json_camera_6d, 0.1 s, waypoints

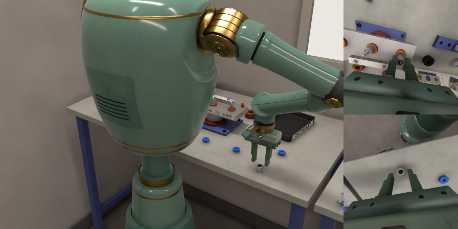R 306 157 1312, 3 89 46, -79 -26 55, 37. L 104 -110 1628, 3 89 46, -79 -26 55, 21. Base. Camera 798, -3 -89 -46
{"right": {"position": [0.306, 0.157, 1.312], "rotation": [-0.607, 0.378, -0.699, -0.794, -0.258, 0.550], "gripper": 0.037}, "left": {"position": [0.104, -0.110, 1.628], "rotation": [-0.611, 0.380, -0.695, -0.791, -0.264, 0.552], "gripper": 0.021}, "base": [0.000, 0.000, 0.000]}

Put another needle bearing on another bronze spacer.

{"right": {"position": [0.306, 0.174, 1.321], "rotation": [-0.606, 0.376, -0.701, -0.795, -0.259, 0.549], "gripper": 0.037}, "left": {"position": [0.104, -0.095, 1.636], "rotation": [-0.616, 0.376, -0.692, -0.787, -0.262, 0.558], "gripper": 0.000}, "base": [0.000, 0.000, 0.000]}
